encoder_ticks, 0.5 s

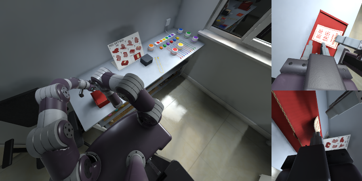R joints -21 44 50 100 22 -73 -84, 479 -116 126, 87 -5 -49, 49 -3 87, 0. L joints -16 53 25 60 47 37 -100, 558 -59 157, 9 -49 -87, -98 -19 1, 30. Torso joints 794. Base. Camera -5 -43 874, 39 -32 -86, -63 -78 0
1813,2544,2614,3184,2294,1222,1088,0,1864,2653,2335,2728,2586,2474,910,30,794,0,0,2048

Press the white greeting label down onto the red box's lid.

1805,2602,2629,3139,2298,1196,1101,0,1795,2728,2330,2671,2617,2429,937,30,795,0,0,2048
